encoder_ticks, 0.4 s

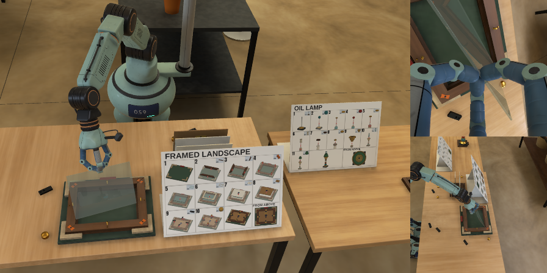R joints 21 33 75 25 45 10, 647 -180 175, 44 11 -89, 65 -72 23, 0, tips 0 -8 131, 9 5 133, -5 1 131. Torso joints 266. Base. Camera 1634 -71 1221, -72 18 -67, 17 98 8
2287,2420,2896,2338,2557,2161,0,0,-8,131,9,5,133,-5,1,131,266,0,0,2048

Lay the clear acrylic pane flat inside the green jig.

2285,2426,2925,2373,2507,2137,15,0,9,116,-17,-10,105,17,-10,106,266,0,0,2048
